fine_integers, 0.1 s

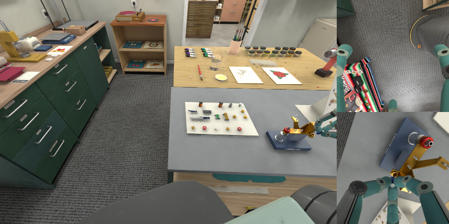R 233 -689 131, 19 -6 -98, 92 -34 20, 5, tips 0 -11 146, 9 5 146, -9 5 146. L 336 442 397, 0 0 -100, 0 -100 0, 142, tips 0 82 147, 71 -41 147, -71 -41 147. Base. Head -18 45. Camera 100 -27 566, 67 -22 -71, -31 -95 0
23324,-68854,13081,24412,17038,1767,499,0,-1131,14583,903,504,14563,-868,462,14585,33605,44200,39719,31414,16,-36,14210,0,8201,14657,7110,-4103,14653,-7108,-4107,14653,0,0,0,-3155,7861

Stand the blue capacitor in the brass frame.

23826,-69125,12644,24320,16982,1765,0,0,-391,14216,16,-73,14002,97,19,14020,33581,44220,39734,31407,17,-10,14210,0,8201,14657,7110,-4103,14653,-7108,-4107,14652,16,5,3,-3137,7856
